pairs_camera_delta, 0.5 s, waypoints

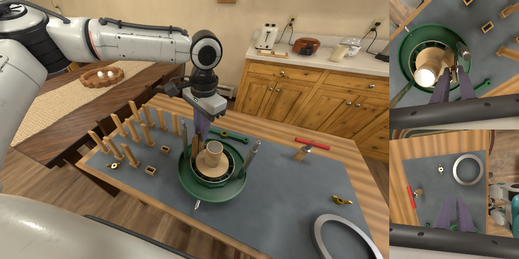R 406 60 232, 0 70 72, -62 56 -55, 12. L 22 18 460, 0 69 72, -60 -57 56, 19. Base. Head 17 46. Camera 521, 0 -70 -72

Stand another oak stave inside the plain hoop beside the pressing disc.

R: position x=+0 y=+0 z=+0 | L: position x=-1 y=-32 z=-31 rotation rx=-0.5 ry=+0.8 rz=+0.7
